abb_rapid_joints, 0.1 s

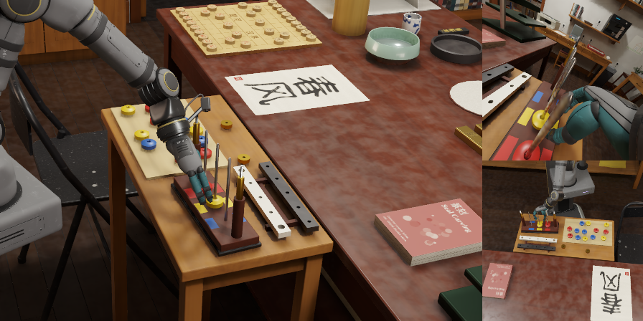R joints 20 16 -4 121 121 -45 -35, 384 -270 67, 28 -16 -94, -49 -87 0, 41, tips 13 13 105, 20 66 105, 6 66 105. Torso joints 462. Base. Camera -472 -1236 944, 60 60 -53, 74 -67 6
MoveAbsJ [20.3,16.3,-4.3,120.6,121.5,-45.3,-34.8], vmax, fine, tool0;
g_MoveTo 40.5;
Set_thumb [12.7,12.8,104.7];
Set_index [20.2,65.9,105.4];
Set_middle [5.5,65.9,105.2];
Set_torso [461.7];
Set_base [0.0,0.0,0.0];

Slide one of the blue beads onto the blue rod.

MoveAbsJ [17.6,8.5,-2.4,128.1,122.0,-47.8,-33.4], vmax, fine, tool0;
g_MoveTo 43.8;
Set_thumb [12.7,11.1,104.6];
Set_index [20.2,67.5,105.4];
Set_middle [5.5,67.5,105.2];
Set_base [0.1,0.2,0.0];
